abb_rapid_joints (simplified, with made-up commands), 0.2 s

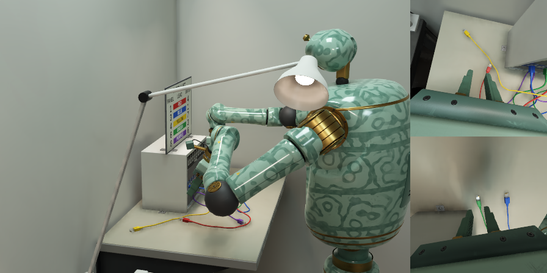R joints 75 27 -64 58 110 -114 -52, 598 -239 901, -7 11 -99, -91 -42 1, 26. L joints 55 38 -56 125 82 -132 -60, 482 183 953, 49 9 -86, 17 -99 -1, 27. Torso joints 325. Base. Camera -279 1590 1534, 44 -86 -24, -89 -46 0
T_ROB_R: MoveAbsJ [75.5,27.5,-63.7,58.0,110.1,-113.8,-51.6], v10, fine, tool0;
T_ROB_R: g_MoveTo 25.7;
T_ROB_L: MoveAbsJ [54.9,38.1,-55.6,124.9,82.4,-132.4,-59.7], v10, fine, tool0;
T_ROB_L: g_MoveTo 27.0;
Set_torso [325.1];
Set_base [0.0,0.0,0.0];

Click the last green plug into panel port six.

T_ROB_R: MoveAbsJ [75.1,27.0,-63.5,57.0,109.2,-113.0,-52.8], v30, fine, tool0;
